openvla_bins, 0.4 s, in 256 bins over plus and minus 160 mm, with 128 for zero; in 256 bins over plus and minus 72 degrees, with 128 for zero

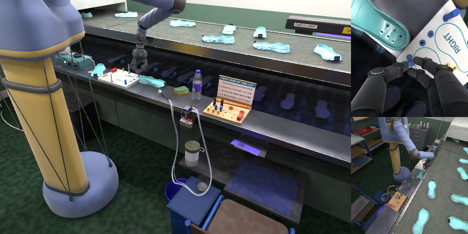R -295 -379 1903, -12 86 50, -98 -3 -18, 1, tips 0 -12 176, 15 18 178, -15 5 176. Base. Camera 1562, 1 -83 -55

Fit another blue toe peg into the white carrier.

128 131 129 128 128 128 0 128 128 128 128 128 128 128 128 128 128 128 128
